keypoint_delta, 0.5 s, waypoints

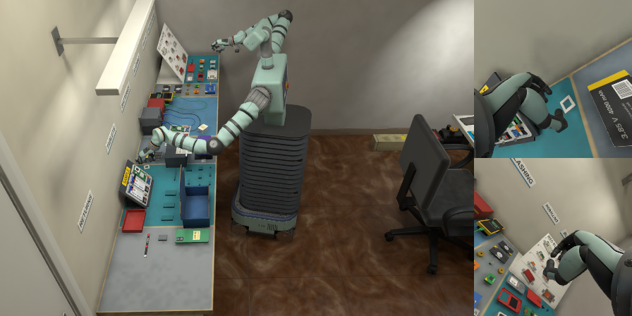R -144 1179 2369, -54 83 15, -84 -55 -1, 0, tips 15 30 90, 15 49 92, 6 37 63. L -483 1416 1556, -1 100 1, 93 1 37, 22, tips 14 -15 91, 14 -64 91, 5 -36 62. Base. Camera 1450, 0 66 75, 100 0 0

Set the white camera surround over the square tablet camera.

R500500500497498501504503501t500500500i501501499m500500500 L494535504499500496506501502t500500500i500500500m500500500 B500500500
